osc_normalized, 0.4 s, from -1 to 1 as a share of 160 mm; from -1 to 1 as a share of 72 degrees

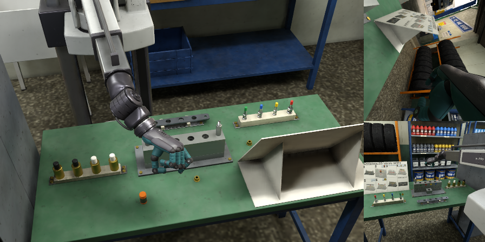R 821 154 192, 58 -7 -81, 35 92 17, 15, tips 17 24 104, 17 72 105, 6 36 87, -9 31 78, -19 32 71. Base. Camera 1491 49 1014, -72 15 -68, 21 98 -1

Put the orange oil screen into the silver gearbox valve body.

[-0.108, 0.009, -0.097, -0.104, 0.032, 0.143, 0.68, 0.000, 0.000, 0.000, 0.000, 0.000, 0.000, 0.000, 0.000, 0.000, 0.000, 0.000, 0.000, 0.000, 0.000, 0.000, 0.000, 0.000, 0.000]
